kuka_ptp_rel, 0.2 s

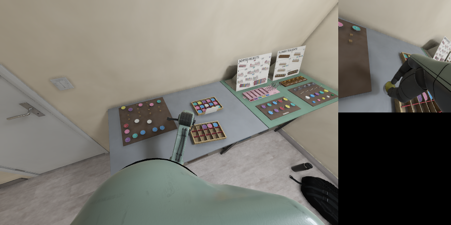R joints 36 6 122 -2 -90 3, 491 -285 927, 1 0 -100, 77 -64 1, 4, tips 19 39 149, 21 71 150, 8 54 76, -13 51 67. Torso joints 661. Base. Head -20 52. Camera 101 -26 1635, 58 -21 -79, -34 -94 0

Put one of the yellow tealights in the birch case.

PTP_REL {A1 5.94, A2 1.80, A3 -2.37, A4 2.04, A5 0.59, A6 -2.67}
GRIP(0.0)
